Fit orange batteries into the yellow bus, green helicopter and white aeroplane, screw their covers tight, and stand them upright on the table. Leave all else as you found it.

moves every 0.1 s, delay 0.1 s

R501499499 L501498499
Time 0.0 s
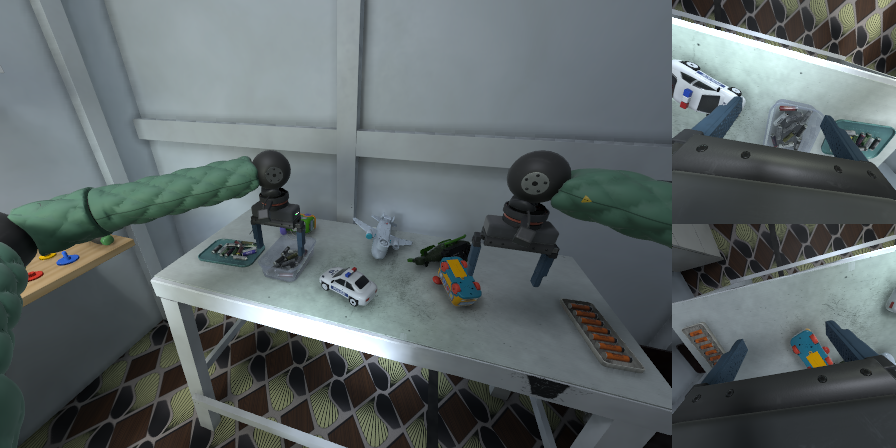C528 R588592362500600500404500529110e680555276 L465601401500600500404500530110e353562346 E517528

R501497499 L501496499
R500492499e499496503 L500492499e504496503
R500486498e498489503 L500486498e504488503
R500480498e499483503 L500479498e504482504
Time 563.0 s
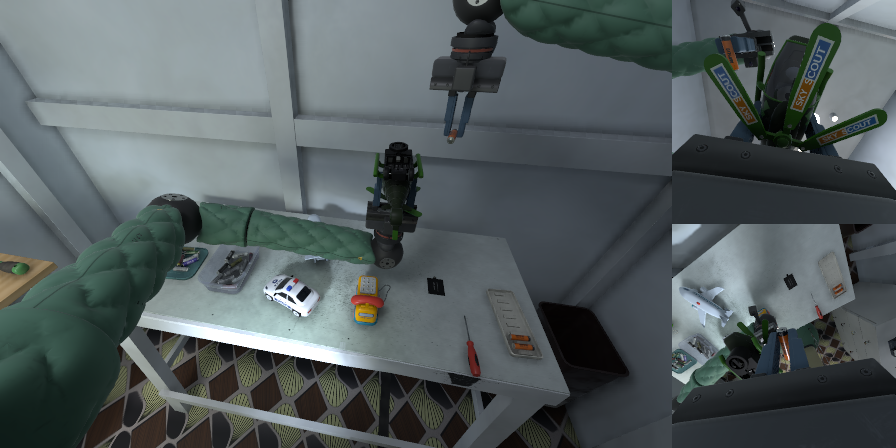C540 R554552380505600497591494460013e652518314 L533569372499400500401501516057e411594366 E509539

R441496481499485500500e464496530
R446499482499486500500e466499527
R464509487500491500500e478505519
R483518492500496500500
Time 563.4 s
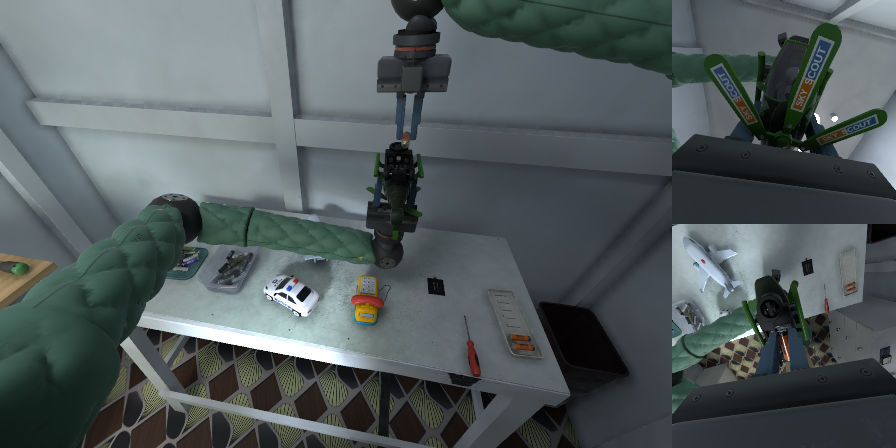C540 R531551373506600496598493480013e640515323 L533568372499400500401501516057e412593366 E509539

R497514496
R501505498500500501500
hold
hold
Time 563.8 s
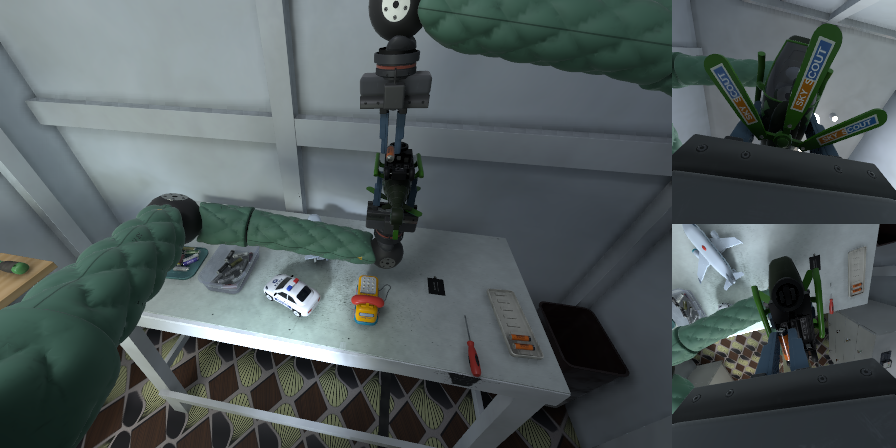C540 R528557372506600497598494482013e640517324 L533569372499400500401501516057e411593366 E509539

hold
hold
hold
hold
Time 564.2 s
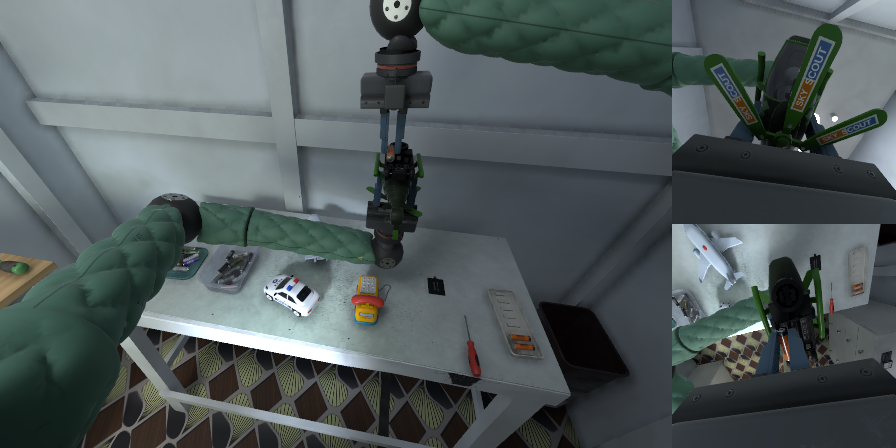C540 R529557372506600497598494482013e640517324 L533569372499400500401501516057e411593366 E509539

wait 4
R500499498
hold
hold
hold
R499501498500499500500
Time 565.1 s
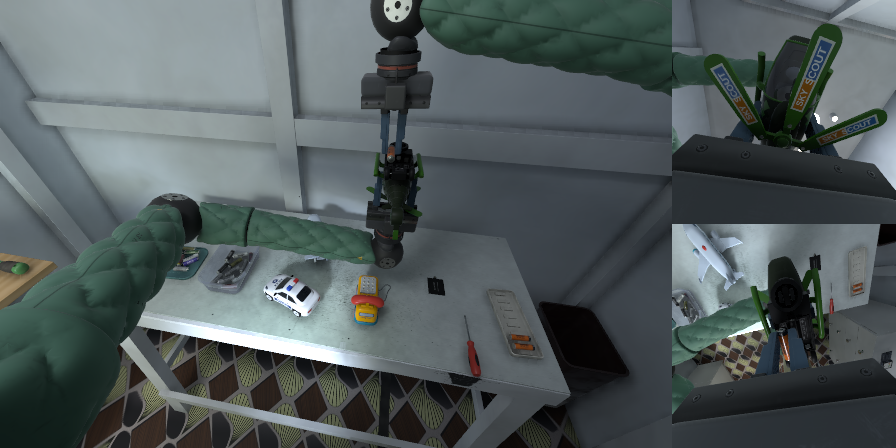C540 R529557372506600497598494482013e640517324 L533569372499400500401501516057e411593366 E509539

R500503498
R500505498500499500500
R500504498
R500502498500499500500
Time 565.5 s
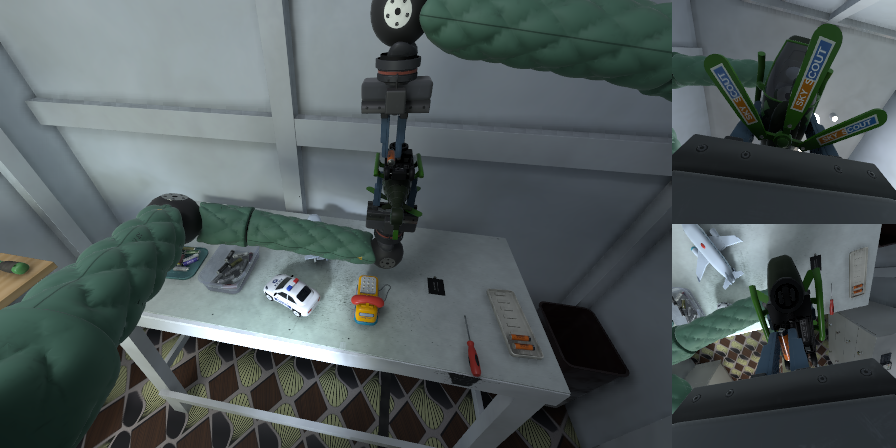C540 R529559371506600497598494483013e640519324 L533569372499400500401501516057e411593366 E509539

hold
hold
hold
R499499499500500500506
hold
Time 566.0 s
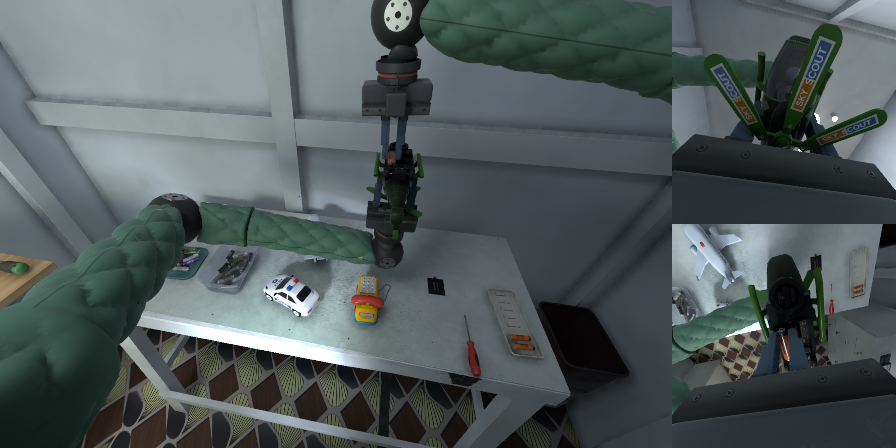C540 R529559371506600497599494484015e641519324 L533569372499400500401501516057e411593366 E509539

hold
hold
R499497498
R499494498
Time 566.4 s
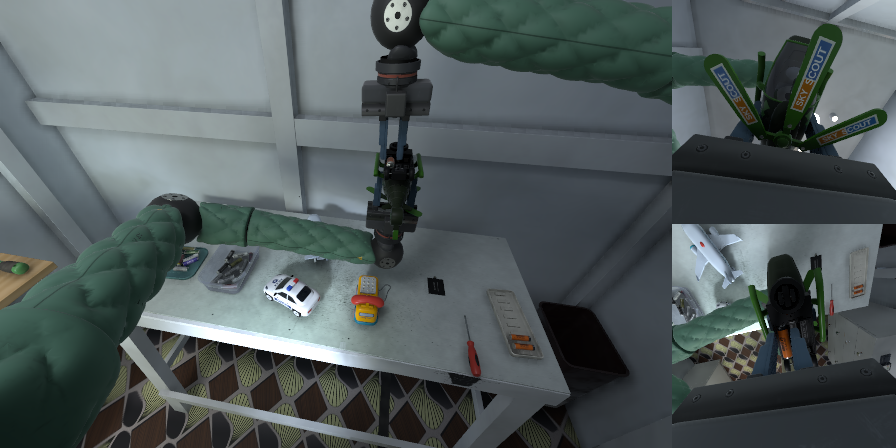C540 R529559371506600496599494484019e641519324 L533569372499400500401501516057e411593366 E509539

R499491499
R499490499
R500492497501500500480
R501495494
